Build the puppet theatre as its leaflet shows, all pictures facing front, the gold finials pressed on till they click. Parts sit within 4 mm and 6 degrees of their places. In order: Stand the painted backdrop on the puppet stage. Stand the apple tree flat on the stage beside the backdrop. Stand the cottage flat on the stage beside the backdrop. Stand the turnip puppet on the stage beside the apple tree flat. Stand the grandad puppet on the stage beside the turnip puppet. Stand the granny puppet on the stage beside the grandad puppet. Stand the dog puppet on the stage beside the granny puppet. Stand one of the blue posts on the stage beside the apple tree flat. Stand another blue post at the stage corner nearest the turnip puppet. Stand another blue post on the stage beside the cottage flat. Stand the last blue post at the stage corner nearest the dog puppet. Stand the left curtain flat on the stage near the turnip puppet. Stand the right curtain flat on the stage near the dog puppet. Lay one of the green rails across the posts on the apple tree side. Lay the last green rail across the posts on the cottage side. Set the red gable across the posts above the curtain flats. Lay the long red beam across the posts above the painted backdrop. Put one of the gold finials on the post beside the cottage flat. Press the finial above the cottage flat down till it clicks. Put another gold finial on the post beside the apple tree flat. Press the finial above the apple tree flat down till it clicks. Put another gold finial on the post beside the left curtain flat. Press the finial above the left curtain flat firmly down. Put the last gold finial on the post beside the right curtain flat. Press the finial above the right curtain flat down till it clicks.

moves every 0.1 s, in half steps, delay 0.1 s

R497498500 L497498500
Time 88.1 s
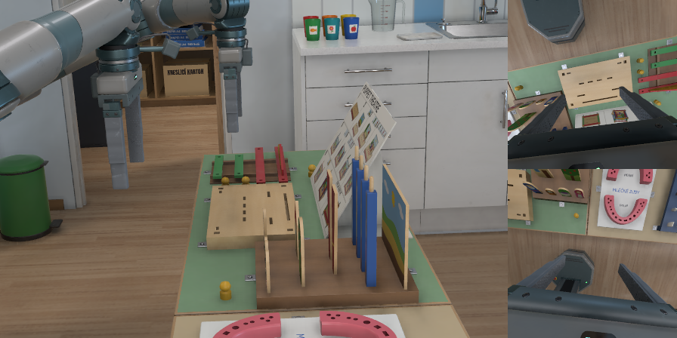C518 R446602558500600500496500400128e412548481 L487613676500600500504500600128e427559735

R497494500 L497492500
R497480500e504484502 L497480500e504484496
R497462500e504466502 L499462499e504464496
R497444500e503450503 L497444500e504450496
R497436500e501446504 L497436500e503446494
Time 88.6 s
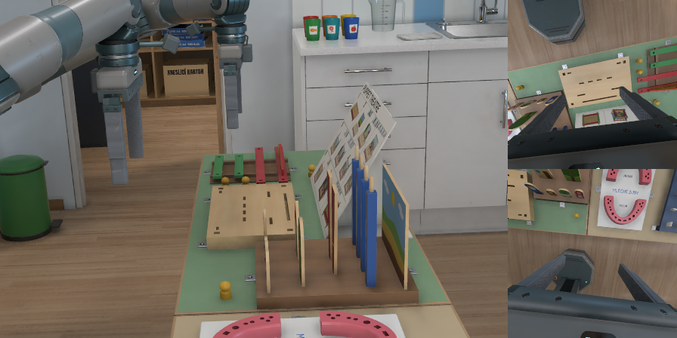C518 R446598558500600500496500400128e412543481 L487609676500600500504500600128e427554735

R499442499e503450503 L497440500e503450494
R500446500e503452503 L499446499e504452496
R497450500e504454502 L499450499e504452496
R497454500e503454500 L499454499e503454497
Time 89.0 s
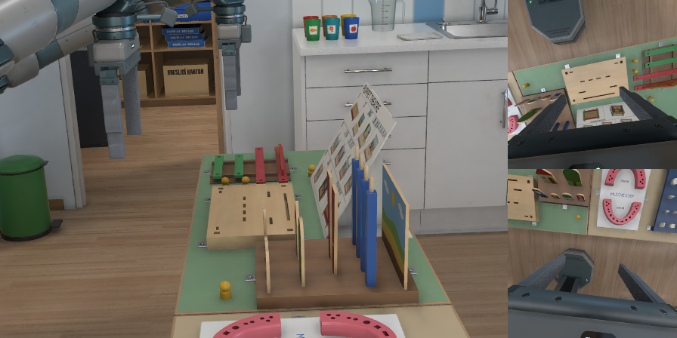C518 R446587558500600500496500400128e412533481 L487598676500600500504500600128e427544735

R497468500e504464499 L497468500e504464499
hold
hold
hold
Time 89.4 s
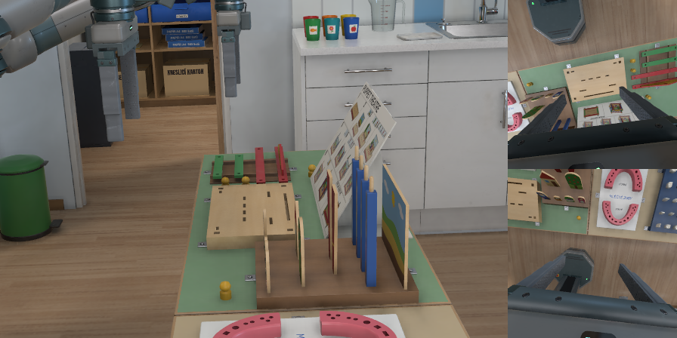C518 R446582558500600500496500400128e412528481 L487594676500600500504500600128e427540735

hold
hold
hold
B502502500
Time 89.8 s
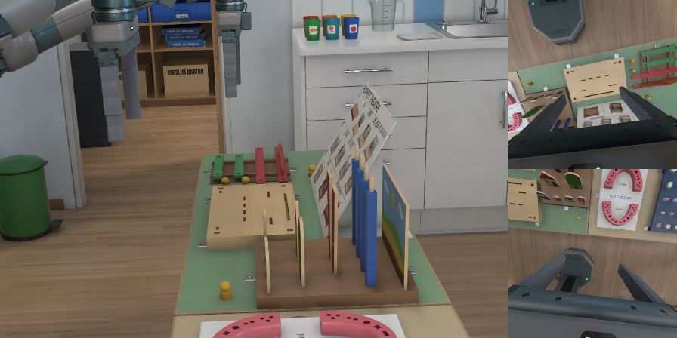C518 R446583558500600500496500400128e412528481 L487594676500600500504500600128e427540735

B507509501
B514519503
B521529504
B528537505
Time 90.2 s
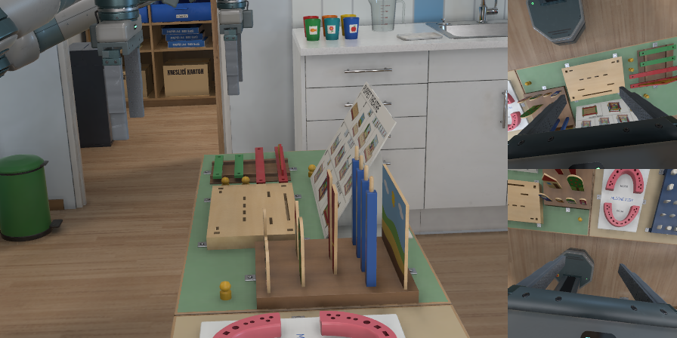C518 R448582561500600501496501400128e415528485 L489593679500600501504499600128e430540740

B533543507
B536547507
B537550507
B538550507
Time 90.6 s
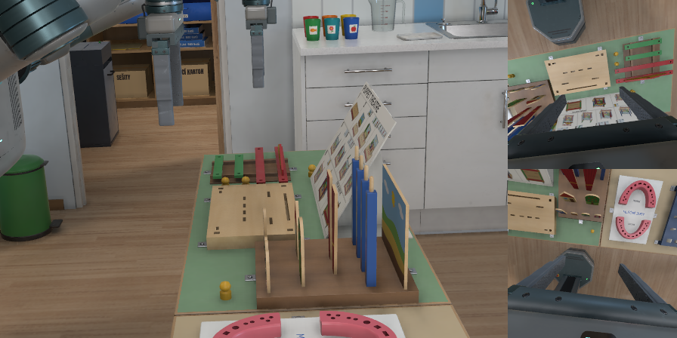C518 R465583582500600500498500400128e433528505 L503594701500600500502500600128e442540759

B537548507
B534545507
B530540506
B525533505
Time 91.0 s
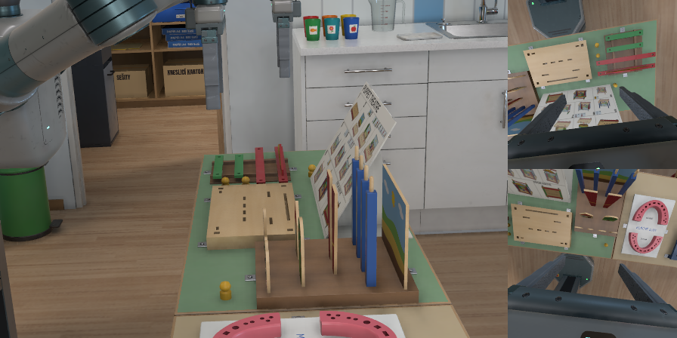C518 R483583606500600500500500400128e452528528 L518594726500600500500500600128e456540783

B518524504
B511515503
hold
hold
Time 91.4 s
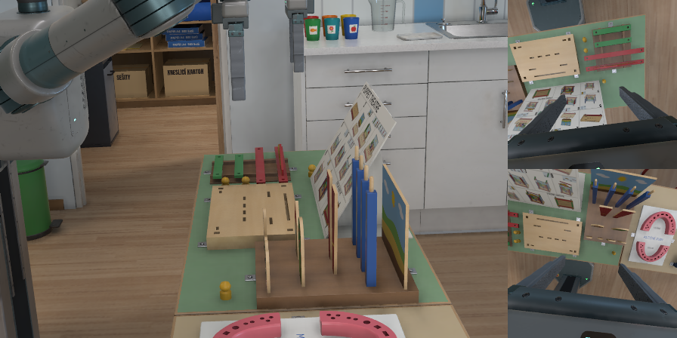C518 R492582620500600500501500400128e462528540 L526594740500600500499500600128e463539795

hold
hold
hold
hold
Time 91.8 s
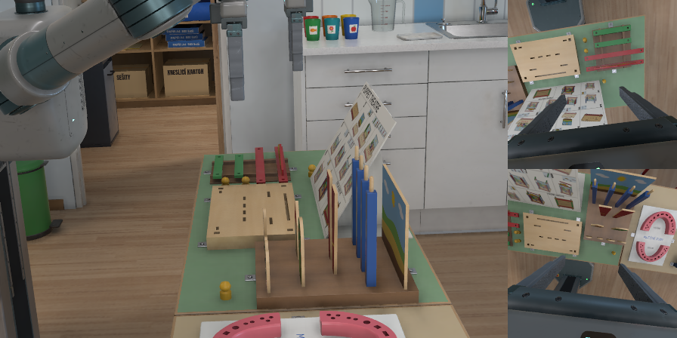C518 R491582618500600500501500400128e462528540 L525593738500600500499500600128e463540795

hold
hold
R500500497500502500495 L494498500500502500495
R514506495500510500500 L484510507500510500500
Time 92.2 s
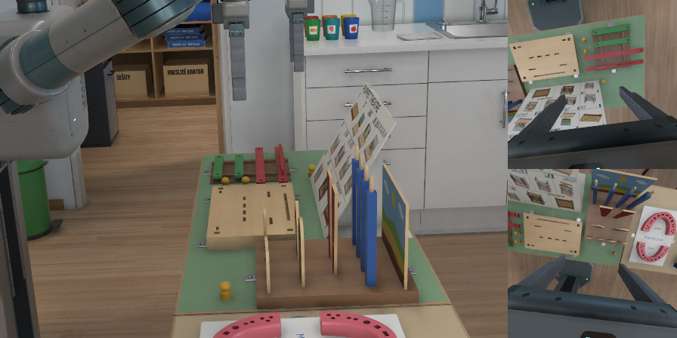C518 R491582619500600500501500400128e462528540 L526594739500600500499500600128e463540795

R533516491500522500490 L473524515500520500492
R551524488500532500500 L461538523500532500500
R563528485500540500492 L452544528500538500493
R569530483499544499500 L447548528500542500500
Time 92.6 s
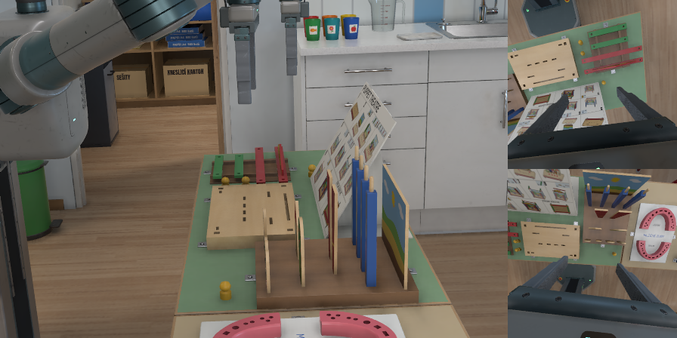C518 R498586617499600500487500401108e464531541 L521598742500600500513500599109e459544801

R570530481500544497493e515514510 L445550529500542500493
R570532481500544497500e517514512 L445550529500544500500
R570530481500544497493e517514512 L444550531500542500493
R569530480500544500500e521516516 L445548529500542500500
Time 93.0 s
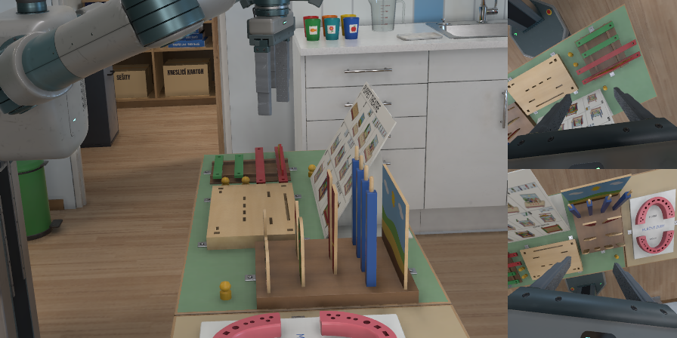C518 R510591614499600500464500407101e466533542 L513607746500600500535500594102e454548807

R570532481500544500493e522514521 L445548529500542500493
R570532481499544499500 L445550529500544503500
R570532481500546497493 L445550529500544500493
R570530481500544497500 L445550529500542500500
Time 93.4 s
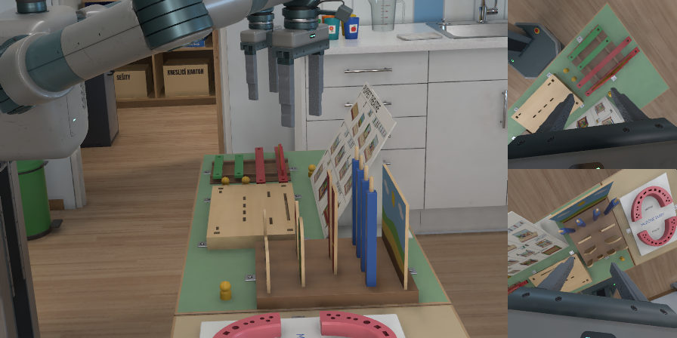C518 R524597611499600500437499423080e470536546 L502617752500600500562500579081e443556816

R570532481500544497492 L445548529500542500493
R570530481499544499500 L445550529501542501500
R570532481499544499493 L445550529500544500493e452520525
R570534481499544499500e528518536 L445552529500544500500
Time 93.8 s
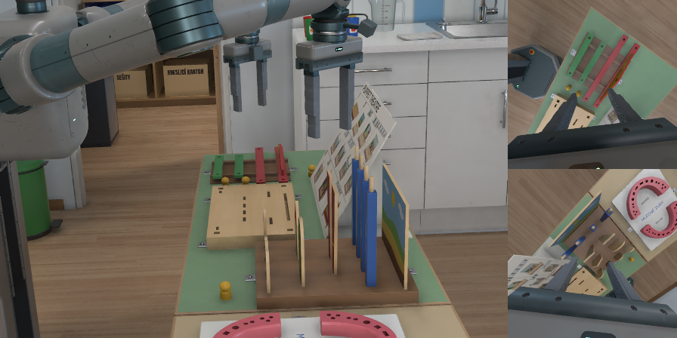C518 R535603608499600500420500440072e474538550 L494625757500600500578500562074e437560820

R569536480500544497493 L445550529500542500493
R569536480500544497500 L445552529500542500500
R569540480500544497493 L444556528500542500493
R570542481500544497500 L445558529501542501500
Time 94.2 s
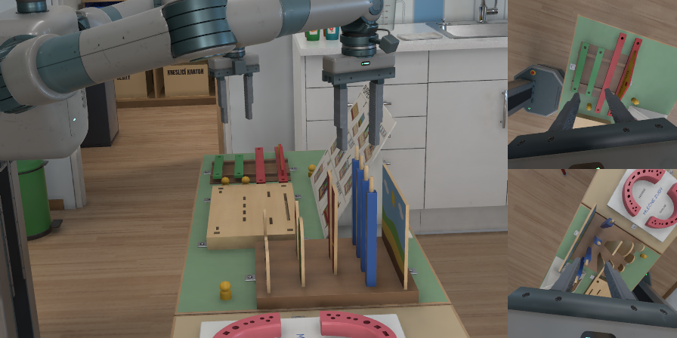C518 R550610604499600500405499468051e480543558 L483636763500600500593500536053e424564827

R569546483500544497496 L447560528501542501493
R559562484499538499500 L448564526500542500500
R547580486499530499500 L452568525500538500500
R527594491499518499500 L464562517500526500500
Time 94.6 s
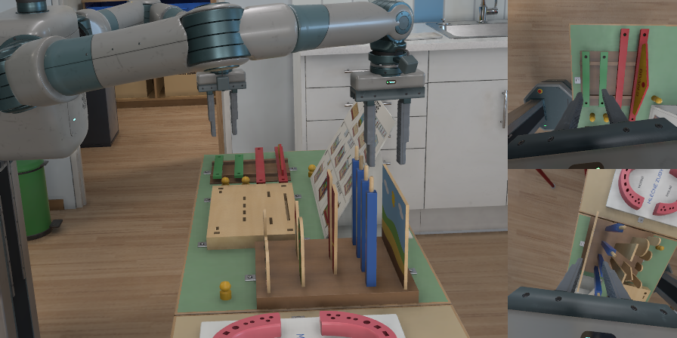C518 R562620602499600500400499493047e486551566 L474648769500600500599500510046e414569830

R512598495 L481552509500514500500
R500586497501502499500 L493532501
R497564497
R499536499
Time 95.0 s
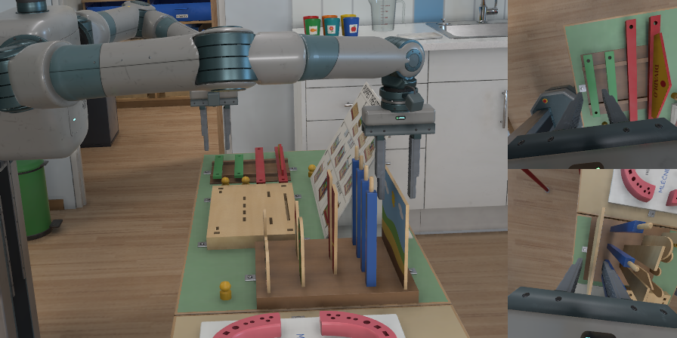C518 R565635601499600500400499499047e487558567 L470656771500600500600500501046e412571830

hold
hold
hold
hold
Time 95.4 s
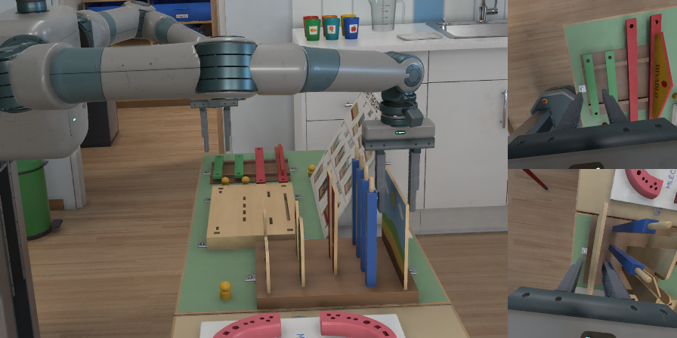C518 R565640601500600500400500499047e487561566 L470657770500600500600500501046e412571830

R497498497
hold
R496496496 L497496497
R494496497
L497496497
L497496497
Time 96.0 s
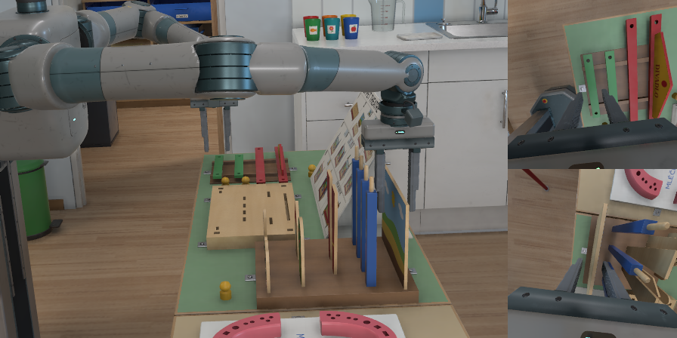C518 R564640601500600500400500499047e487560566 L470657770500600500600500501046e413571830

hold
hold
R497498497500500500460
R497498497500500500460
R497498497500500500465
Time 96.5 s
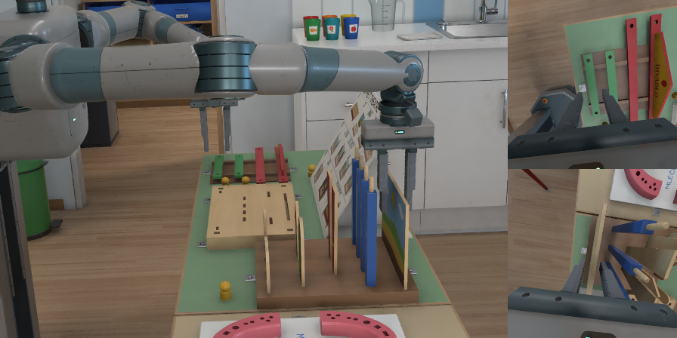C518 R564640601500600500400500499006e487560566 L470657770500600500600500501046e413571830

hold
hold
hold
R499470499
R499440499
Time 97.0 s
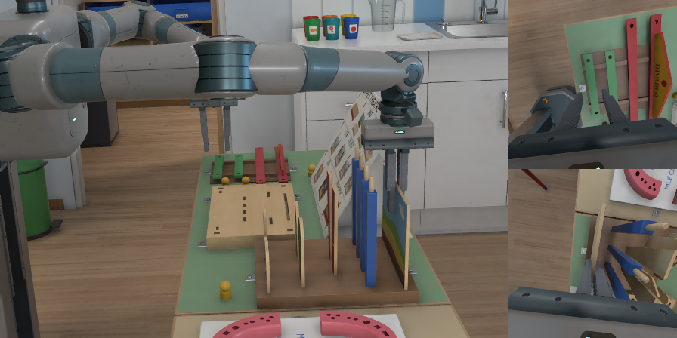C518 R564639601500600500400500499006e487560566 L470657770500600500600500501046e413571830

R497406500e497450508
R497388500
R496374498
R497370500
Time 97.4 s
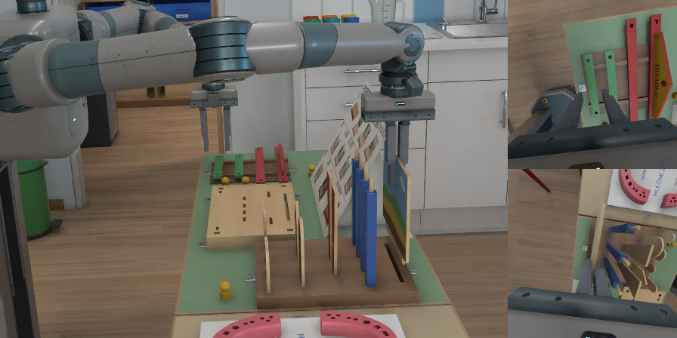C518 R564623601500600500400500499006e486553566 L470656770500600500600500501046e412571830

R496368501
R491368508
R484370518
R476376530
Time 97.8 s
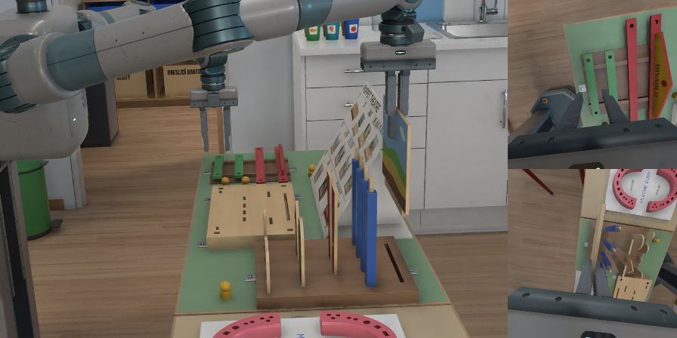C518 R563597602500600500400500499006e484539570 L470657770500600500600500501046e413571830

R464388547
R455400564
R445424582e485448525
R437448594
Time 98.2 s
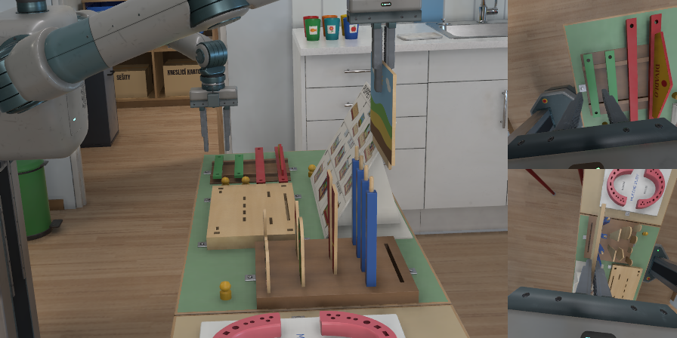C518 R557579613500600500400500499006e482528574 L470657770500600500600500501046e413571830

R431474602
R430494606
R430510606
R428522605
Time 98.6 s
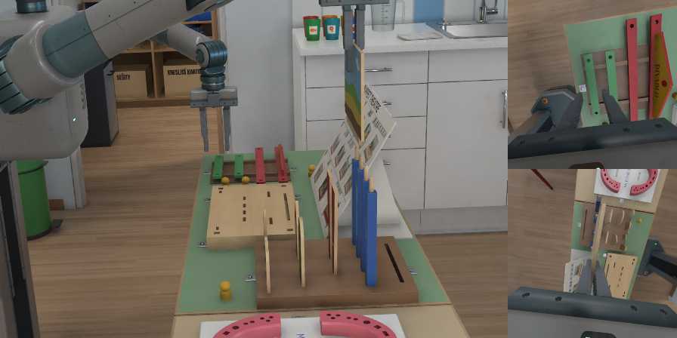C518 R545577632500600500400500499006e481524577 L470657770500600500600500501046e413571830

R428530605
R430536604
R433544601e511502541
R434552597
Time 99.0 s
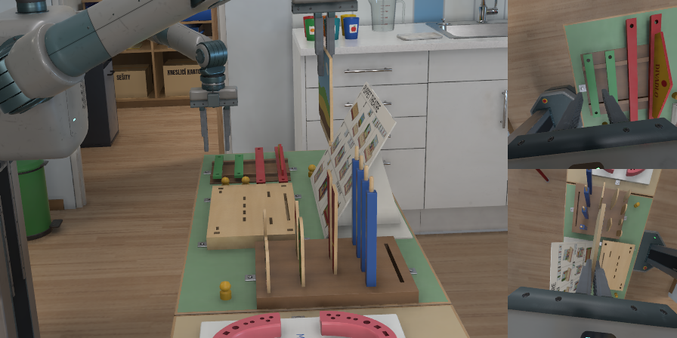C518 R532584651500600500400500499006e482523583 L470657770500600500600500501046e413571830

R436562593
R440570588
R446582580
R452590572
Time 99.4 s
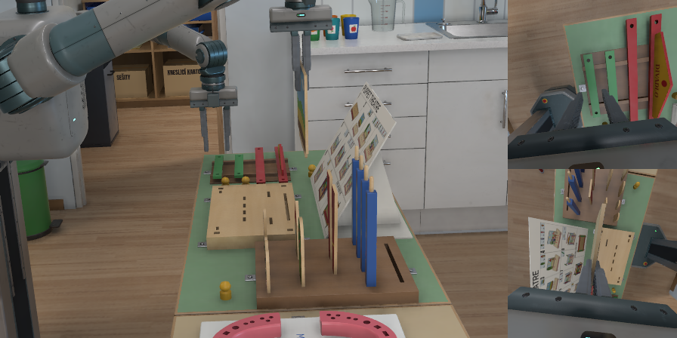C518 R522596668500600500400500499006e485526591 L470657770500600500600500501046e413571830

R458602558
R467610547e524550538
R476616530e523554531
R484612521
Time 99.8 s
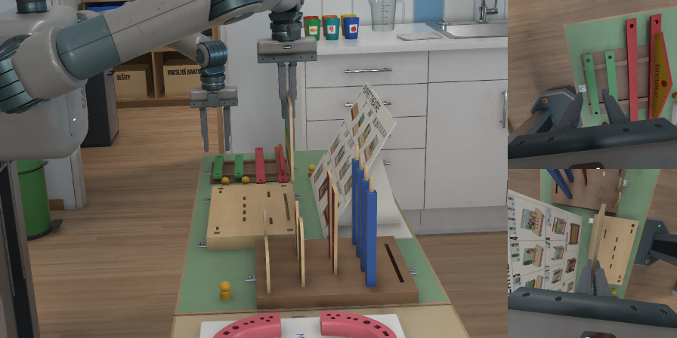C518 R516614677500600500400500499006e488532596 L470656770500600500600500501046e413571830

R490592510
R494566503
R496536498
R496514498
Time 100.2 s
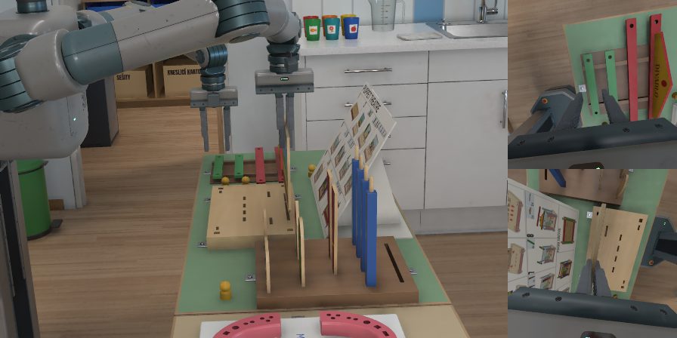C518 R515630679500600500400500499006e491541599 L470657770500600500600500501046e413571830

hold
hold
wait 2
R499506499
R497516500
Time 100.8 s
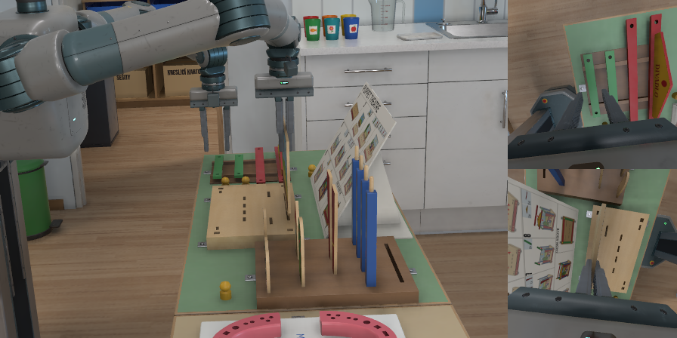C518 R515631679500600500400500499006e492542599 L470657770500600500600500501046e413571830

R497524500
R497524500
R497524497
R499522499
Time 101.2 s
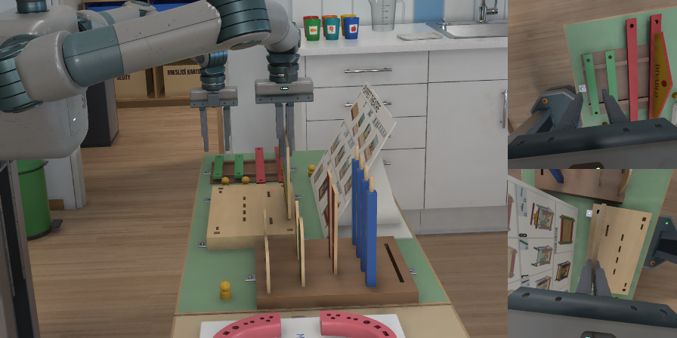C518 R515635679500600500400500499006e492545600 L470657770500600500600500501046e413571830

R497514497
hold
hold
hold
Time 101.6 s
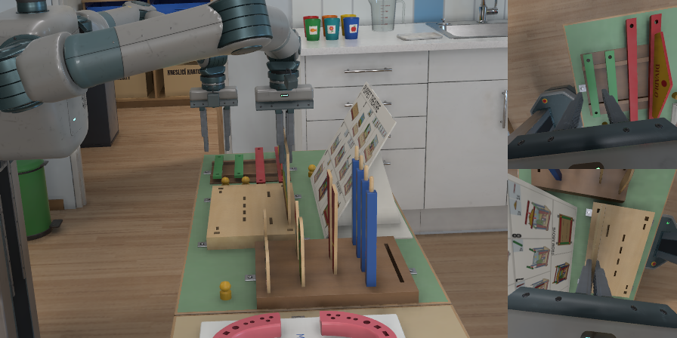C518 R515638679500600500400500499006e493547600 L470657770500600500600500501046e413571830

R499498499500500500510
R499498499500500500506
hold
hold
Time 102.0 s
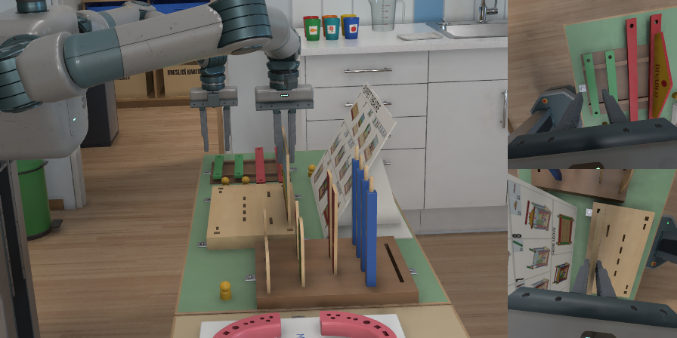C518 R515638679500600500400500499012e493547600 L470657770500600500600500501046e413571830

hold
hold
R499472499
R499444499
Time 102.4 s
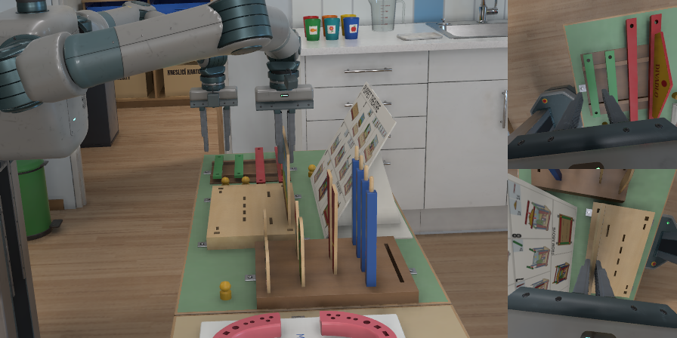C518 R515638679500600500400500499012e493546600 L470657770500600500600500501046e413571830

R499418499
R496414493500500500503
R497420470
R499436441500500500503e482462448
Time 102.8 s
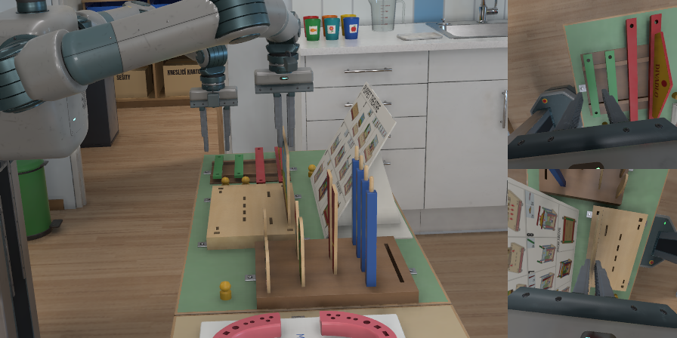C518 R515624679500600500400500499015e490539597 L470657770500600500600500501046e413571830

R500460407e480474420
R501480384500500500503e478490400
R500496371e476502392
R502504370500500500503e473508394
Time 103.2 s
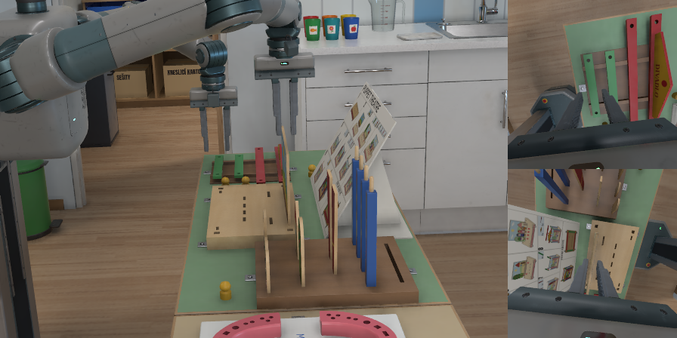C518 R515618662501600501400501499021e486535580 L470656770500600500600500501046e413571830

R502508370e467512394
R502510370499500501504e463514395
R502512370e461518402
R500514371499500501503e457520404
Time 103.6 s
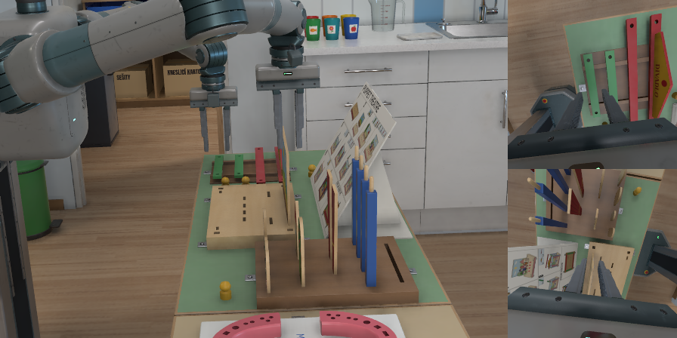C518 R516620639500600501400500499028e479537560 L470657770500600500600500501046e413571830

R500516371e452524405
R500516371500500500503e448524409
R502518370e446522416
R502520370499502499503
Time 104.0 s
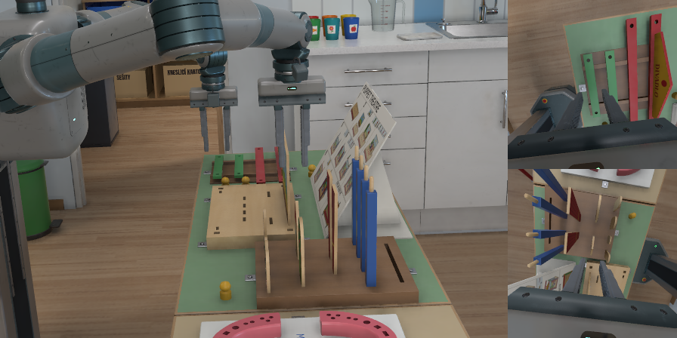C518 R517622619500600501400500499034e472540547 L470657770500600500600500501046e413571830

R502524373
R500532377
R501550395499500501500
R500568421
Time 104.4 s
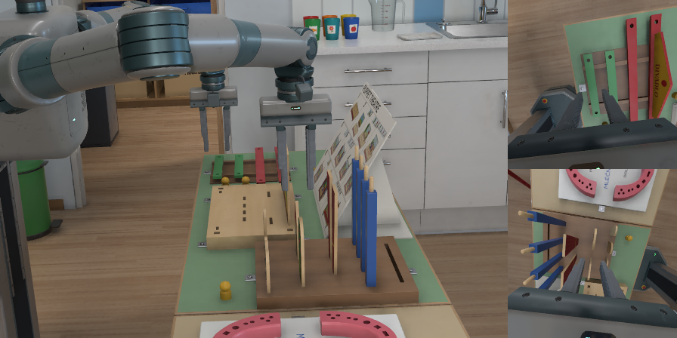C518 R517628594501600501400501500037e460547530 L470656770500600500600500501046e413571830

R500588453
R501594480499500499503e509542497
R499584496e514534506
R499564501e512522508
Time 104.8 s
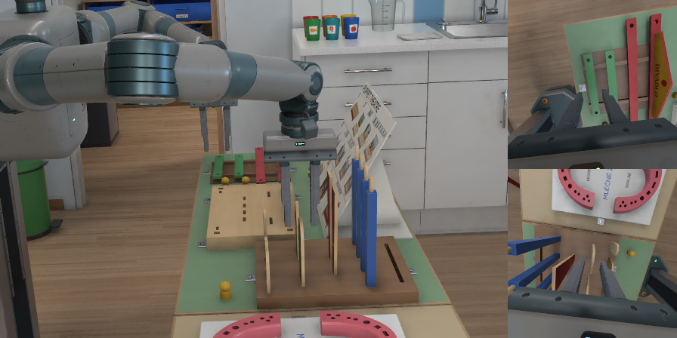C518 R518643586500600500400500499040e460555528 L470656770500600500600500501046e413571830

R496538501e508514506
Re506510503
hold
hold
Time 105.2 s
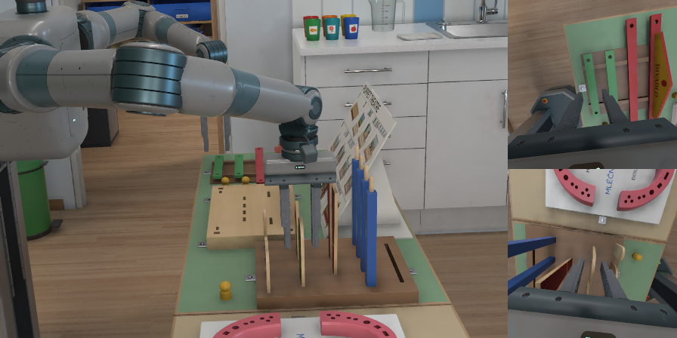C518 R518650586500600500400500499040e460557528 L470656770500600500600500501046e413571830

R499498499
hold
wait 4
R499498501
hold
